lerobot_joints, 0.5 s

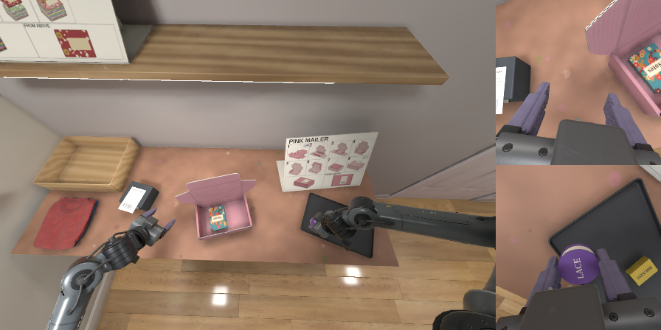R joints 37 75 -84 123 -44 -43 89, 292 -346 93, 21 -5 -98, 48 -86 15, 51. L joints -7 42 -8 116 -48 -40 35, 467 263 175, 58 -25 -77, -66 -71 -26, 76. Torso joints 741. Base. Camera 224 -18 877, 47 -13 -87, -27 -96 0
{"right_j1.pos": 36.7, "right_j2.pos": 75.5, "right_j3.pos": -83.7, "right_j4.pos": 123.2, "right_j5.pos": -43.6, "right_j6.pos": -42.8, "right_j7.pos": 89.1, "right_grip.pos": 54, "left_j1.pos": -6.5, "left_j2.pos": 42.2, "left_j3.pos": -7.7, "left_j4.pos": 116.4, "left_j5.pos": -47.8, "left_j6.pos": -40.2, "left_j7.pos": 34.5, "left_grip.pos": 81, "t1.pos": 741.2, "forward.pos": 0.0, "left.pos": 0.0, "turn_left.pos": 0.0}

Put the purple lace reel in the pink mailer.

{"right_j1.pos": 40.8, "right_j2.pos": 57.4, "right_j3.pos": -77.7, "right_j4.pos": 117.6, "right_j5.pos": -59.4, "right_j6.pos": -46.1, "right_j7.pos": 114.7, "right_grip.pos": 51, "left_j1.pos": -6.5, "left_j2.pos": 42.2, "left_j3.pos": -7.6, "left_j4.pos": 116.4, "left_j5.pos": -47.8, "left_j6.pos": -40.1, "left_j7.pos": 34.5, "left_grip.pos": 81, "t1.pos": 741.2, "forward.pos": 0.0, "left.pos": 0.0, "turn_left.pos": 0.0}
